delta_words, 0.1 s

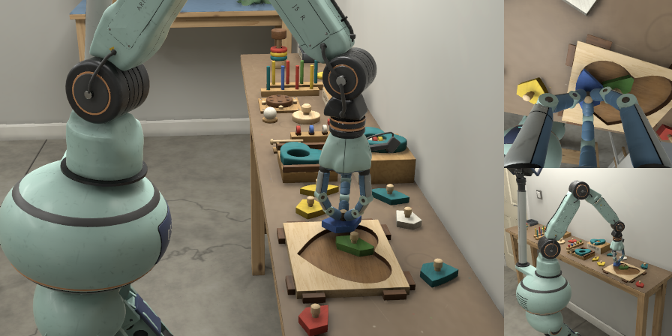R 156 560 1091, 0 100 0, -20 0 -98, 7, tips 0 -11 145, 11 6 145, -9 6 145. Base. Camera 613, 0 40 92, 100 1 0

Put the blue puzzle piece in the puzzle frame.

R down 2 near 1 open 10t500522486i473484477m527484477 B500500500
